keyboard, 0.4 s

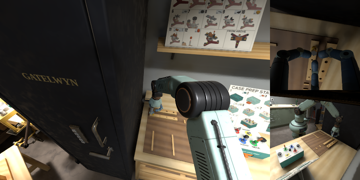R 146 641 495, 1 100 0, 54 0 84, 21, tips 0 -19 133, 16 9 132, -16 9 132. Base. Camera 1567, 0 65 76, 100 0 0

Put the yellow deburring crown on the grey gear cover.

> f14 s2 z5 thumb 0 -2 0 index 3 3 0 middle -2 2 0
